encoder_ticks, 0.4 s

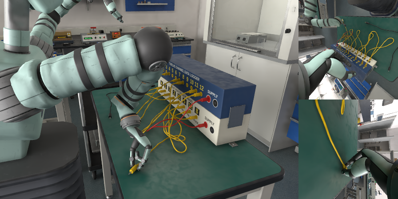R joints 118 42 -121 125 -125 111 -75, 359 -215 13, -42 -32 -85, 62 -79 -1, 3, tips 13 29 105, 13 52 107, 5 37 63. L joints 149 103 -97 102 -90 99 74, 464 350 402, 64 28 -71, 0 93 37, 8, tips 13 -25 105, 13 -54 105, 5 -36 63. Torso joints 177. Base. Camera 218 -733 458, 31 87 -39, 94 -34 -1
3389,2521,668,3472,629,3315,1194,3,13,29,105,13,52,107,5,37,63,3742,3217,948,3208,1026,3175,2887,8,13,-25,105,13,-54,105,5,-36,63,177,0,0,2048

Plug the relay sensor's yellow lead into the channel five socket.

3384,2521,668,3472,628,3312,1195,0,15,45,98,17,33,98,5,37,59,3741,3215,948,3206,1026,3176,2886,9,13,-25,105,13,-54,105,5,-36,62,177,0,0,2048
